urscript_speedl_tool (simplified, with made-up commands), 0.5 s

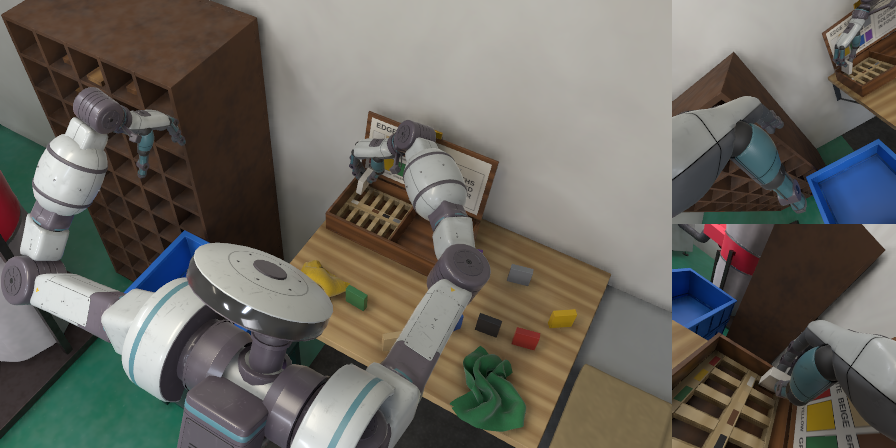R 78 1403 1363, -8 99 10, -85 -12 52, 13, tips 22 40 153, 30 73 154, 6 74 154. L -460 1187 1231, 0 100 0, -52 0 -85, 119, tips 21 14 152, 30 -130 154, 6 -130 154. Base. Camera 1524, 0 77 64, 100 1 0

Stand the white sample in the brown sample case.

right: speedl(in_tool([0.002, 0.003, 0.018, 0.00, 0.00, 0.00]), a=5)
right: rq_move(255)
right: set_thumb([0.000, 0.000, 0.000])
right: set_index([0.000, 0.000, 0.000])
right: set_middle([0.000, 0.000, 0.000])
left: speedl(in_tool([0.000, 0.000, 0.000, 0.00, 0.00, 0.00]), a=5)
left: rq_move(0)
left: set_thumb([0.000, 0.000, 0.000])
left: set_index([0.000, 0.000, 0.000])
left: set_middle([0.000, 0.000, 0.000])
set_base([0.000, 0.000, 0.000])
